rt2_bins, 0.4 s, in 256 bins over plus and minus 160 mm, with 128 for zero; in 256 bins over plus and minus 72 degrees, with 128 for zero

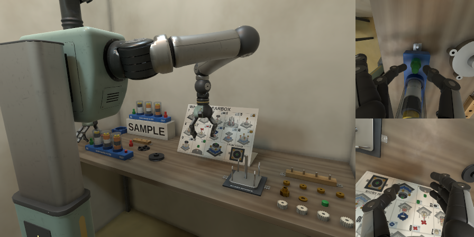R 459 -324 984, 0 -1 -100, -20 98 -1, 66, tips 0 -43 145, 23 41 146, 0 42 146, -23 41 146. L 451 410 890, -8 2 -100, 98 -19 -8, 34, tips 0 27 145, 23 -98 133, 0 -25 146, -23 -99 132. Base. Camera -486 -589 1291, 90 38 -22, 38 -92 -3

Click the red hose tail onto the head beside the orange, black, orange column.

0 128 128 128 128 128 128 121 128 128 128 128 128 128 128 128 128 128 128 128 128 127 137 128 128 128 183 128 129 128 128 127 127 128 128 128 128 128 128 128 128 128
